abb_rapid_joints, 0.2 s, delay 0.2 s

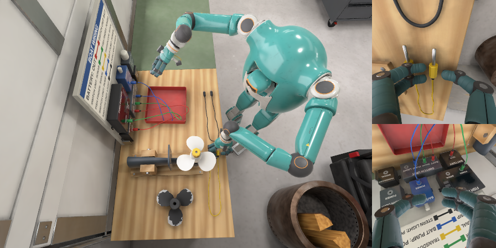R joints 61 68 -17 118 50 -94 -10, 569 -315 277, 73 -10 -68, 43 84 34, 26, tips 0 -22 129, 12 21 130, -12 21 131. L joints 85 52 -81 111 -117 82 -134, 476 153 5, 25 13 -96, -80 58 -13, 26, tips 0 22 129, 12 -22 130, -12 -21 130. Torso joints 457. Base. Camera 766 306 1063, -21 -34 -92, -84 55 -1
T_ROB_R: MoveAbsJ [61.5,67.9,-17.3,117.9,50.3,-94.3,-9.8], vmax, fine, tool0;
T_ROB_R: g_MoveTo 26.4;
T_ROB_R: Set_thumb [0.0,-22.1,129.5];
T_ROB_R: Set_index [11.5,21.4,130.3];
T_ROB_R: Set_middle [-11.5,21.4,130.7];
T_ROB_L: MoveAbsJ [85.3,52.5,-81.3,110.6,-117.4,81.7,-134.3], vmax, fine, tool0;
T_ROB_L: g_MoveTo 25.9;
T_ROB_L: Set_thumb [0.0,21.8,129.1];
T_ROB_L: Set_index [11.5,-21.8,130.5];
T_ROB_L: Set_middle [-11.5,-20.6,130.2];
Set_torso [457.3];
Set_base [0.0,0.0,0.0];

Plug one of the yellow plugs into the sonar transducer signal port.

T_ROB_R: MoveAbsJ [61.7,67.9,-17.2,117.9,50.4,-94.4,-9.8], vmax, fine, tool0;
T_ROB_R: g_MoveTo 26.6;
T_ROB_R: Set_thumb [0.0,-22.5,129.5];
T_ROB_R: Set_index [11.5,21.6,130.5];
T_ROB_R: Set_middle [-11.5,21.6,130.4];
T_ROB_L: MoveAbsJ [85.5,51.8,-81.8,110.2,-117.1,82.7,-134.1], vmax, fine, tool0;
T_ROB_L: g_MoveTo 25.5;
T_ROB_L: Set_thumb [0.0,21.5,129.0];
T_ROB_L: Set_index [11.5,-21.3,133.0];
T_ROB_L: Set_middle [-11.5,-20.7,130.1];
